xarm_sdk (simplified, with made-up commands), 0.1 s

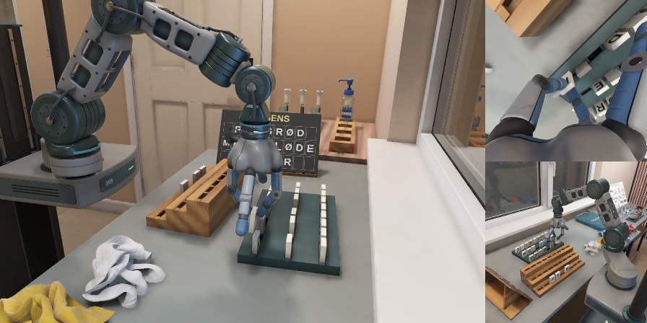R 583 -114 95, 0 0 -100, 100 2 0, 6, tips 0 -11 158, 126 0 136, 0 14 159, -126 0 136. Base. Camera 718 -806 449, -21 92 -33, 97 23 1
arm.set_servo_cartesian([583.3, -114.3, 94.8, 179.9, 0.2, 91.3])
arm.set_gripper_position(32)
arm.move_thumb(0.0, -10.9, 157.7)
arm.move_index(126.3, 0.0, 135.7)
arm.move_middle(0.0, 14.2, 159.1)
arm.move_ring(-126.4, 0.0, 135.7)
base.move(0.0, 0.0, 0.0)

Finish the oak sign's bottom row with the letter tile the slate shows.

arm.set_servo_cartesian([554.6, -111.8, 115.4, 180.0, 0.2, 91.3])
arm.set_gripper_position(0)
arm.move_thumb(0.0, -5.0, 154.5)
arm.move_index(126.5, 0.0, 135.5)
arm.move_middle(0.0, 5.8, 155.2)
arm.move_ring(-126.5, 0.0, 135.6)
